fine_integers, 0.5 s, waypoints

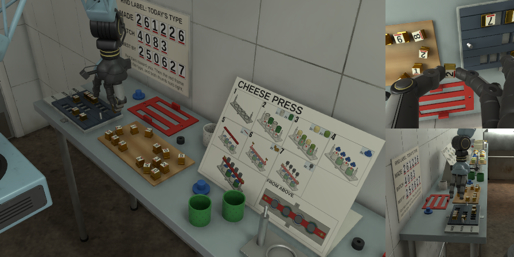R 574 233 91, 1 5 -100, 22 97 5, 12, tips 0 -18 175, 30 99 175, 0 17 177, -30 95 176. Camera -25 -728 735, 59 58 -56, 71 -71 1
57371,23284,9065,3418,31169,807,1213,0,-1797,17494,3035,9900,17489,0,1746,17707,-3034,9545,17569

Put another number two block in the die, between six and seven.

52587,31137,10447,-8813,30295,758,0,0,523,16404,3034,9906,17496,0,-1808,15808,-3034,9403,17594
